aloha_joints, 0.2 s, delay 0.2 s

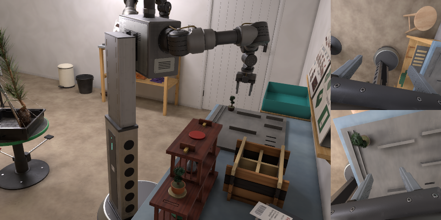R joints 100 25 -119 87 -63 9 -65, 582 -230 187, 3 3 -100, 61 -79 -1, 64. L joints 149 55 -123 135 -80 34 -166, 359 359 425, 0 0 -100, 50 -87 0, 110. Torso joints 882. Base. Camera -647 -1294 732, 49 77 -40, 85 -52 4
[2.594, 0.959, -2.149, 2.365, -1.401, 0.592, -2.900, 1.00, 1.739, 0.437, -2.083, 1.519, -1.096, 0.163, -1.139, 0.58, 0.882, 0.000, 0.000, 0.000]

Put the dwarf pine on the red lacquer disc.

[2.594, 0.958, -2.148, 2.366, -1.400, 0.593, -2.897, 1.00, 1.664, 0.209, -2.063, 1.269, -1.129, 0.220, -1.048, 0.58, 0.882, 0.000, 0.000, 0.000]
